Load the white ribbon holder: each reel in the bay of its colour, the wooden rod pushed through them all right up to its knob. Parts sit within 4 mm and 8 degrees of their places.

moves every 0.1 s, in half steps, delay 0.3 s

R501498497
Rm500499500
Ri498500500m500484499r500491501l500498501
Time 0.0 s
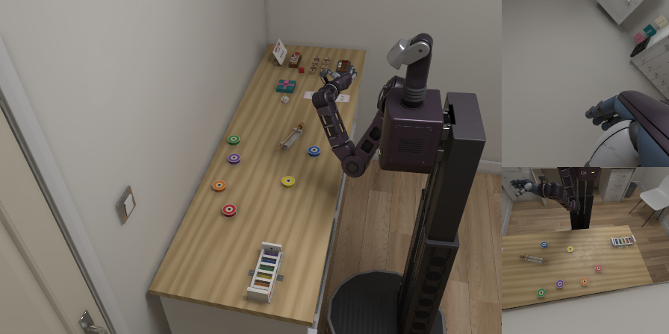C542 R569758669491502600600500509081t513490603i518589604m503590605r489590602l476588586e577811592

R499500496i496500500m500463488r500464495l502480506
Ri496500500m501454468r502447472l505455497
Rm502466464r502458456l506449473
Rm501486474r502482464l503470461
Rm501496489l501491472
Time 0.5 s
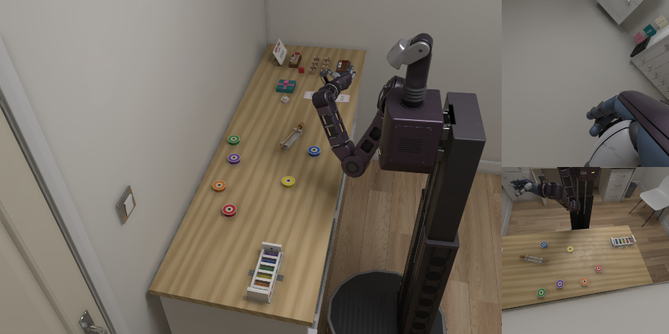C542 R569758669491502600600500509073t513490603i515589604m503560598r489564601l478574591e577810592

Rm500499494l500500487
Rr500500496l501500495
R501504497
R501516497r500500498e500516500
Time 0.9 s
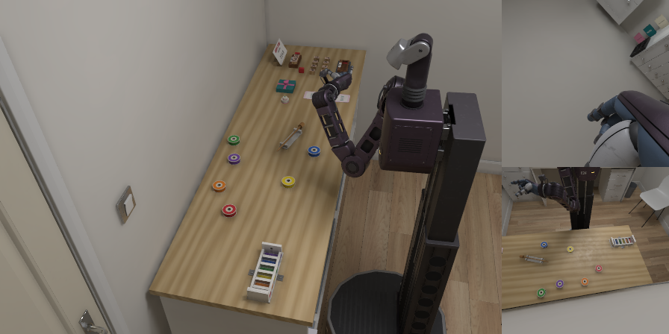C542 R569758669491502600600500509060t513489603i513588604m505537566r491533559l482533554e577810592

R501532497e498534501
R499544498e500546500
R499554498e507548497
R499552496e507548497
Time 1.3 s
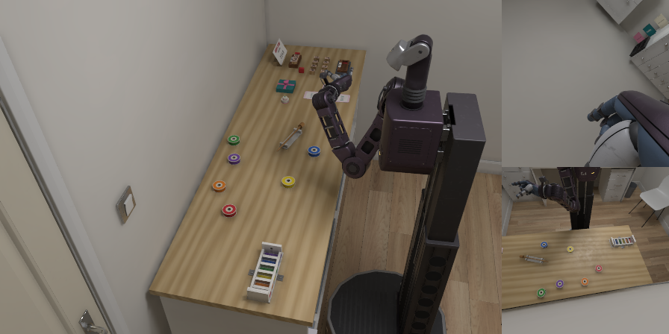C542 R569760669491502600600500509060t513489603i513588604m505536563r492533556l482533550e578812592

R500544496e502544499
R501540497e498542501
R499540498e498542501
R499540498e498542501
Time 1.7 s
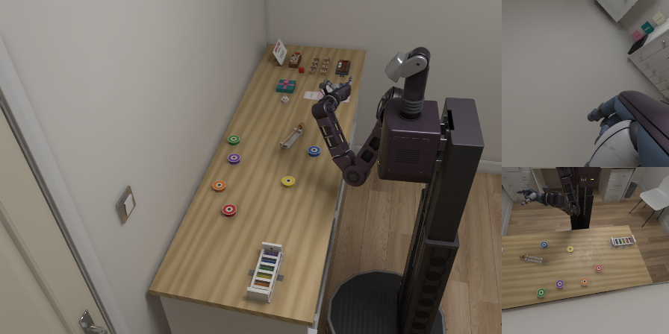C542 R569771669491502600600500509060t513489603i513588604m505536563r492533556l482533550e579821591

R500538496e496542501
R500530496e491540504
R499514498e491524504
R499502498
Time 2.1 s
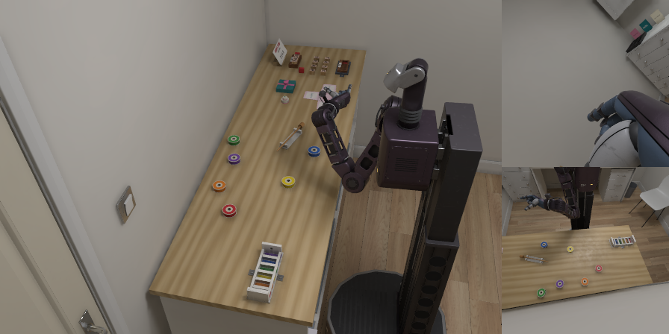C542 R569780669491502600600500509060t513489603i513588604m505536563r492533556l482533550e579830591

hold
hold
hold
hold
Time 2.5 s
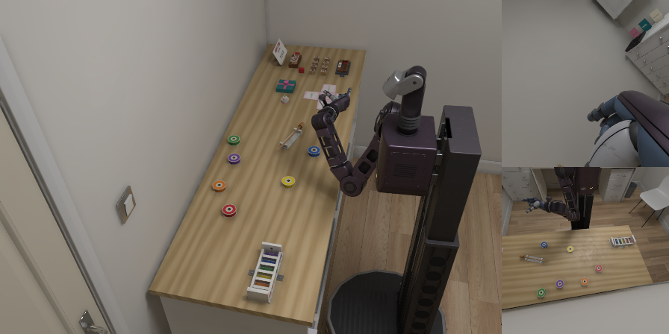C542 R569783669491502600600500509060t513489603i513588604m505536563r492533556l482533550e577835592

B499499504
B497497513
B494493525
B492490537
B490488547
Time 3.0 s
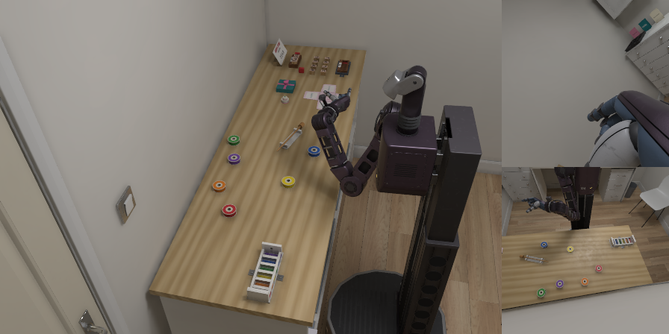C542 R569783669491502600600500509060t513489603i513588604m505536563r492533556l482533550e577835592

B488486557
B486483564
B485481571
B484480575
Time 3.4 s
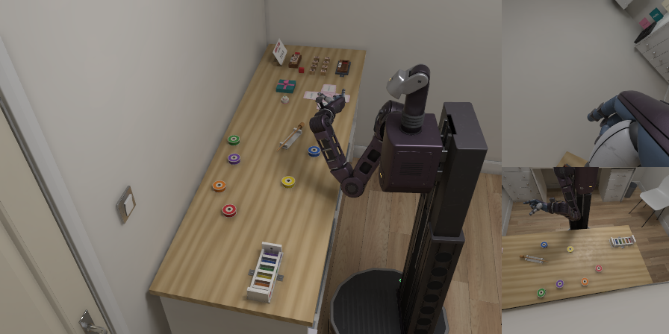C542 R561783666481502598598500519060t513489603i513588604m505536563r492533556l482533550e578835591

B484479578
B483478581
B483478581
B484480578
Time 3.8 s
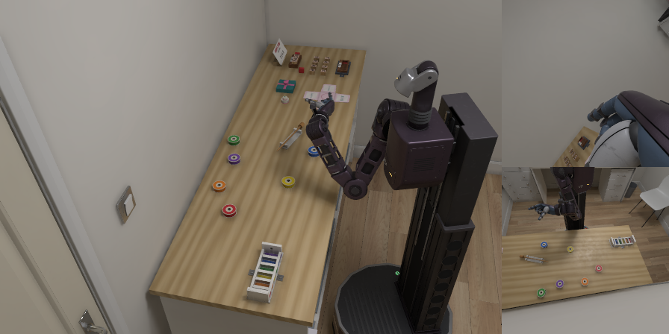C542 R548783659461502592592500539060t513489603i513588604m505536563r492533556l482533550e579835588

B485481574
B486482569
B487483563
B488485555
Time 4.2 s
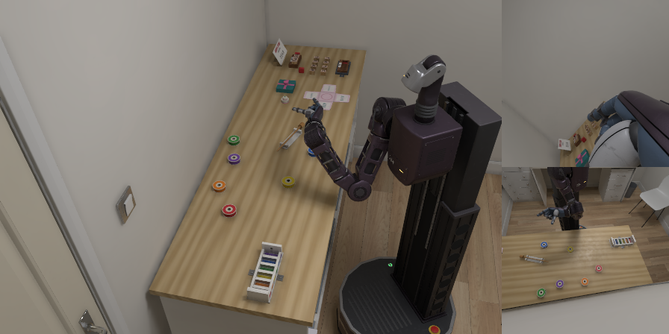C542 R534783647441502580580500559060t513489603i513588604m505536563r492533556l482533550e580835585

B490488545
B492491534
B495494524
B497497512
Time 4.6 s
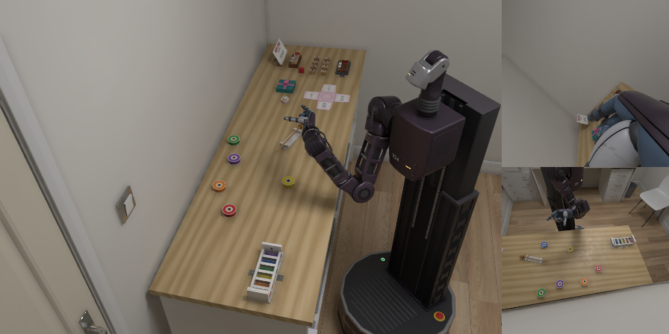C542 R524783635426502568568500574060t513489603i513588604m505536563r492533556l482533550e582835584

hold
R501500498
hold
hold
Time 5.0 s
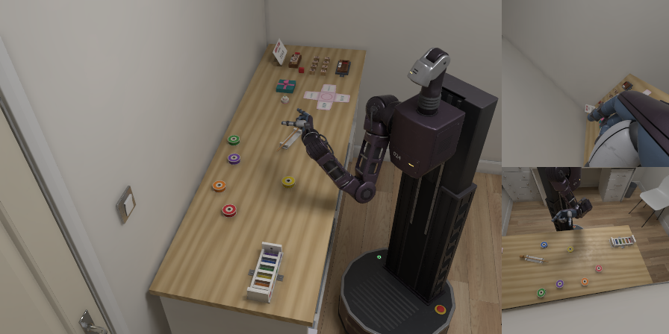C542 R521783630421502562562500579060t513489603i513588604m505536563r492533556l482533550e583835583

hold
R495498496501496498500
R480496486504490497500
R460492472507480495500e485502513
R438490457511470490500e476502522
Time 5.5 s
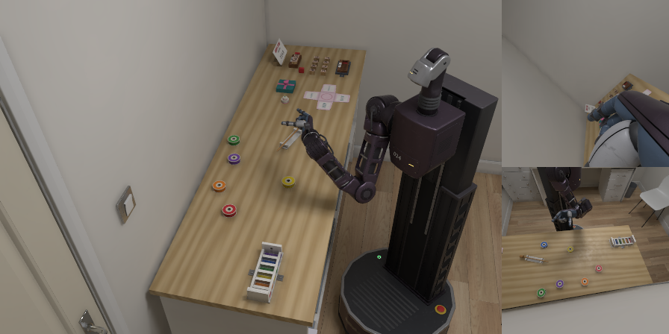C542 R521783630421502562562500579060t513489603i513588604m505536563r492533556l482533550e583835583

R422488440516460485500e470500530
R407488420522452482500e464500534
R399492401530444479500e459498540
R393496380539436474500e453496546
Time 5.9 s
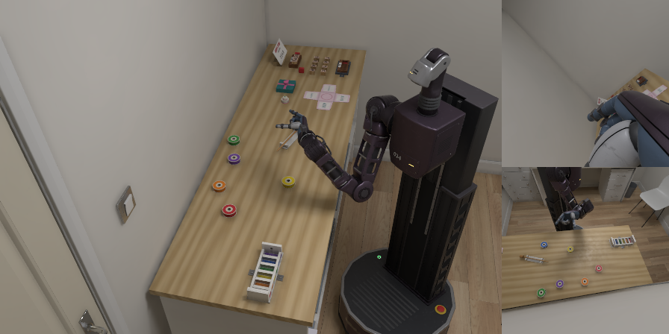C542 R513782625414503551551494586060t513489603i513588604m505536563r492533556l482533550e580836585

R397504364547432472500e446490552
R405516352552430470500e441484558
R414536346560428467500e438478564
R428560354567430466500e440472569
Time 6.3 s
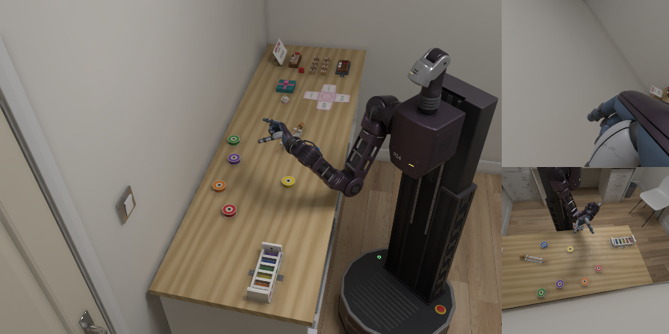C542 R492780605402511517513470594060t513489603i513588604m505536563r492533556l482533550e571835593

R441588369573430464500e439466575
R452614393575434460500e440458580
R466632413577438459500e439450573
R491624418575446465500e439444548
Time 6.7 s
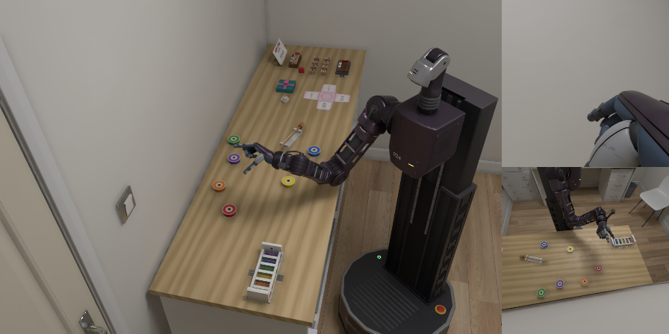C542 R473788573408535480461438568060t513489603i513588604m505536563r492533556l482533550e559830605

R509602420568456473500e444442520
R518588435565464480500e447442504
R514584462563472484500e454442503
R504584495564478486500e458444504
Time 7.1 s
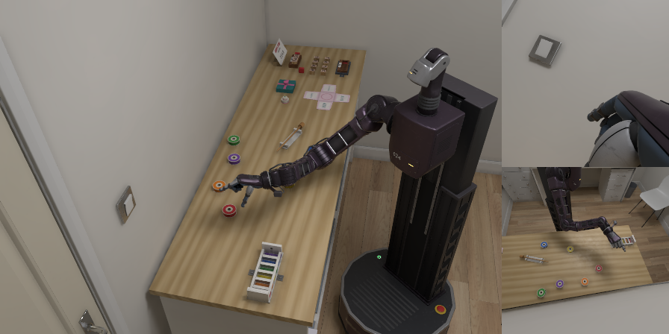C542 R466814553433570474426433508060t513489603i513588604m505536563r492533556l482533550e547821617

R494578526562484487500e463444509
R487570551559490488500e468448511
R481558568556494489500e472450511
R477550580554498490500e477454511
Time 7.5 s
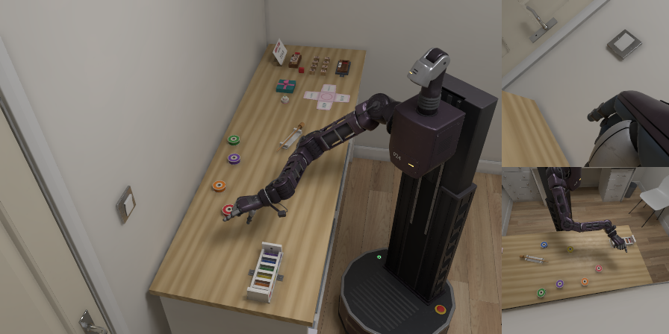C542 R468833546446584498422449465060t513489603i513588604m505536563r492533556l482533550e538810618

R476538586548502492500e481458511
R475526588541506493500e485462513
R477516584536506495500e488468512
R479510576531506495500e490474511
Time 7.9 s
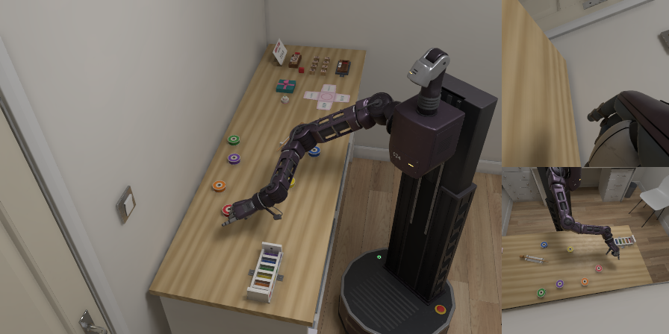C542 R464846560452582530421474445060t513489603i513588604m505536563r492533556l482533550e532799620

R484504566524506496500e493480510
R489500550517506497500e495484506
R493500532512504497500e496488503
R498500517507502499500
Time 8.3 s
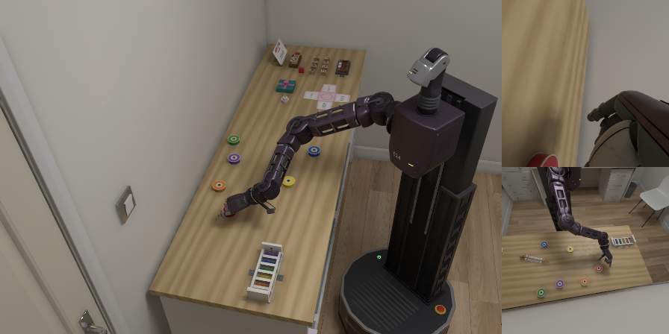C542 R459850579457573553418493443060t513489603i513588604m505536563r492533556l482533550e529793622

hold
hold
hold
hold
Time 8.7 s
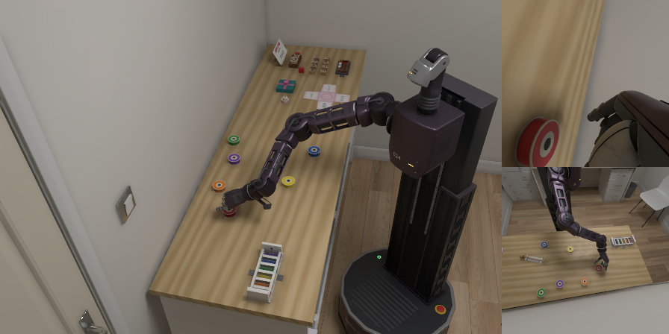C542 R457851587460568561416500446060t513489603i513588604m505536563r492533556l482533550e528790623

hold
R504496497
R505496498
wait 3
R503514499
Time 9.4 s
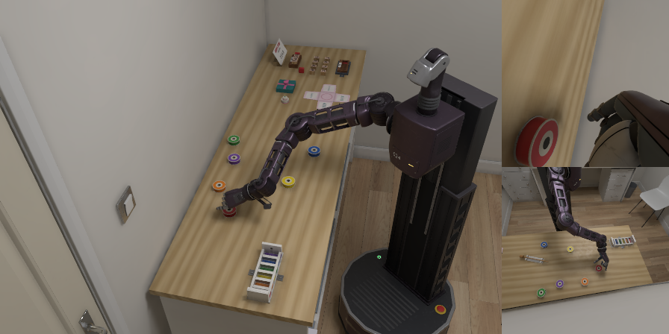C542 R458850587460568561416500446060t513489603i513588604m505536563r492533556l482533550e528790624

R504532497
R504544497
R504544497
R503536499
R504528500
